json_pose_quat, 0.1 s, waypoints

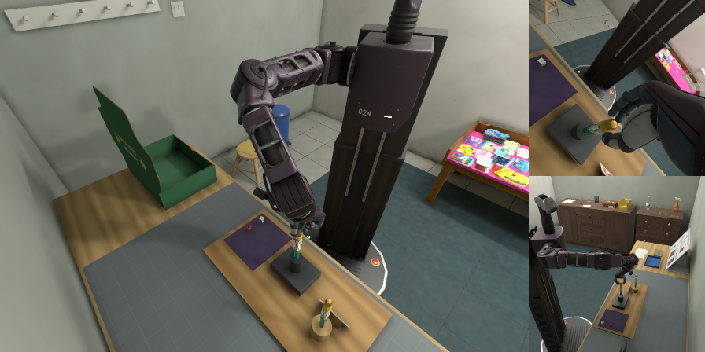R 472 -84 201, 17 -3 -99, -96 20 -17, 22, tips 12 22 104, 20 57 105, 5 56 105, -8 34 56, -18 33 50. Base. Camera 864 35 727, -67 -36 -65, -45 89 -2
{"arm": {"position": [0.472, -0.084, 0.201], "rotation": [0.055, -0.628, 0.773, -0.065], "gripper": 0.022, "thumb": [0.012, 0.022, 0.104], "index": [0.020, 0.057, 0.105], "middle": [0.005, 0.056, 0.105], "ring": [-0.008, 0.034, 0.056], "little": [-0.018, 0.033, 0.050]}, "base": [0.000, 0.000, 0.000]}

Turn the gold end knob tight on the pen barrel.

{"arm": {"position": [0.472, -0.083, 0.201], "rotation": [0.054, -0.622, 0.779, -0.065], "gripper": 0.016, "thumb": [0.012, 0.027, 0.104], "index": [0.020, 0.052, 0.105], "middle": [0.005, 0.051, 0.105], "ring": [-0.008, 0.033, 0.055]}}
